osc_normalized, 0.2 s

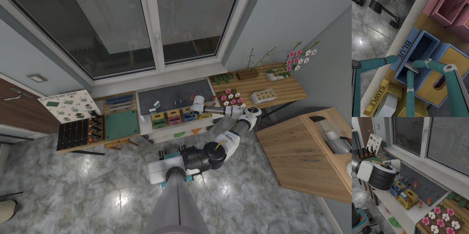R 433 -275 818, 0 7 -100, 100 3 0, 29, tips 0 -38 199, 11 6 200, -11 7 200. Base. Camera 36 -22 1930, 35 -8 -93, -22 -97 0

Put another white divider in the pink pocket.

[0.048, 0.020, 0.149, 0.000, 0.000, 0.000, 0.66, 0.000, 0.000, 0.000, 0.000, 0.000, 0.000, 0.000, 0.000, 0.000, 0.000, 0.000, 0.000]
